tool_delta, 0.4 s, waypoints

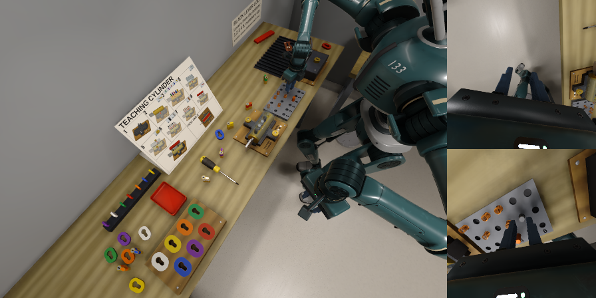R 279 769 741, 0 100 0, 76 0 65, 21. L 215 607 136, 0 100 0, -44 0 90, 36. Base. Camera 823, -6 88 47, 100 7 0

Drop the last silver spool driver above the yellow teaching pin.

R501502521500500500500 L500500500 B500500500
